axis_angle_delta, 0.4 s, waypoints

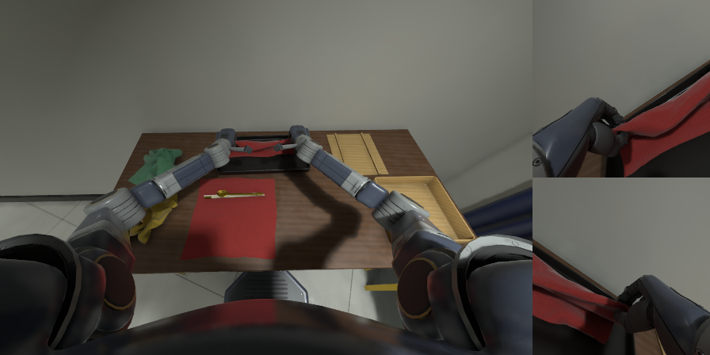R 688 -116 75, 40 5 -91, 91 3 41, 0, tips 15 42 123, 21 56 125, 4 55 124, -12 51 122, -27 53 109. L 675 149 69, 40 -2 -91, -91 -3 -40, 1, tips 16 -43 122, 20 -59 124, 4 -59 124, -12 -56 122, -28 -58 109. Base. Head 0 57. Camera 104 0 674, 54 0 -84, 0 -100 0

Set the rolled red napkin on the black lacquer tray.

right position: 2.2 0.1 -1.1; rotation: 0.54 -0.84 0.07 0.1; thumb: 0.1 0.9 -0.3; index: 0.0 -0.7 -0.2; middle: 0.0 -0.2 -0.1; ring: 0.0 0.1 0.0; little: 0.0 0.0 0.0
left position: 2.3 0.0 -1.1; rotation: -0.27 -0.87 0.41 0.1; gripper: 0.0; thumb: 0.0 -0.4 -0.1; index: 0.0 0.4 -0.1; middle: 0.0 0.1 0.0; ring: 0.0 0.0 0.0; little: 0.0 -0.1 0.0
base: 0.0 0.0 0.0
